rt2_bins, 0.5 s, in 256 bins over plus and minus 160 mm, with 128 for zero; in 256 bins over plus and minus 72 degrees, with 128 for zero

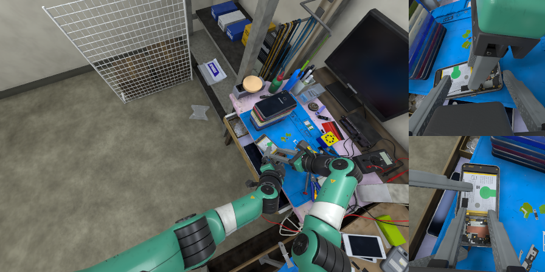R 517 -211 22, 29 48 -83, 85 -52 0, 32. L 492 -207 34, 76 -22 -61, -49 -81 -32, 80. Base. Camera 253 19 662, 34 12 -93, 34 -94 0

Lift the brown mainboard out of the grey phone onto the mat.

0 127 126 128 128 128 128 154 128 128 128 128 128 128 0 128 128 128
